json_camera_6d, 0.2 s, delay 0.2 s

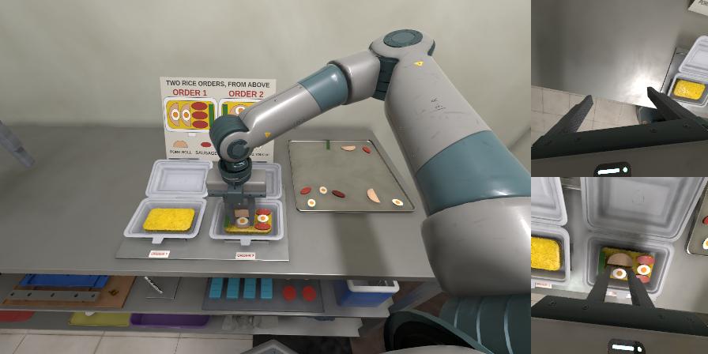R -63 115 566, 0 72 69, 100 2 -2, 39. L -596 -21 447, 0 72 69, 95 -22 24, 128. Base. Head -19 44. Camera 1348, 0 -72 -69
{"right": {"position": [-0.063, 0.115, 0.566], "rotation": [0.025, -0.693, 0.720, 1.000, 0.019, -0.017], "gripper": 0.039}, "left": {"position": [-0.596, -0.021, 0.447], "rotation": [-0.325, -0.654, 0.683, 0.946, -0.224, 0.236], "gripper": 0.128}, "base": [0.000, 0.000, 0.000], "head": [-0.330, 0.762]}

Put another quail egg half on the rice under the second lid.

{"right": {"position": [-0.060, 0.109, 0.560], "rotation": [0.025, -0.693, 0.720, 1.000, 0.019, -0.017], "gripper": 0.037}, "left": {"position": [-0.595, -0.021, 0.447], "rotation": [-0.325, -0.655, 0.682, 0.946, -0.223, 0.237], "gripper": 0.128}, "base": [0.000, 0.000, 0.000], "head": [-0.329, 0.762]}
